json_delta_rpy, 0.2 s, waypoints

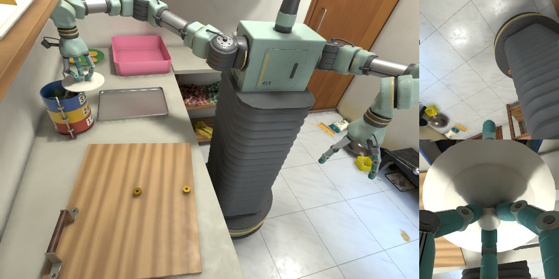R -58 -731 242, 0 1 -100, -78 62 0, 17, tips 0 -16 145, 14 8 145, -14 8 145. L 438 114 238, 0 0 -100, 0 -100 0, 142, tips 0 82 147, 71 -41 147, -71 -41 147. Base. Camera 823 -444 732, -70 20 -69, 18 98 10

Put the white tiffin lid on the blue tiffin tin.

{"right": {"position": {"x": -5.9, "y": -44.4, "z": 0.4}, "rotation": {"roll": 0.1, "pitch": 0.1, "yaw": 0.5}, "grip": 0.01, "thumb": {"thumb_x": 0.0, "thumb_y": 18.3, "thumb_z": -10.3}, "index": {"index_x": -23.7, "index_y": -13.5, "index_z": -16.3}, "middle": {"middle_x": 23.6, "middle_y": -14.4, "middle_z": -16.3}}, "left": {"position": {"x": 0.6, "y": -0.4, "z": -0.3}, "rotation": {"roll": 0.0, "pitch": 0.1, "yaw": 0.0}}}
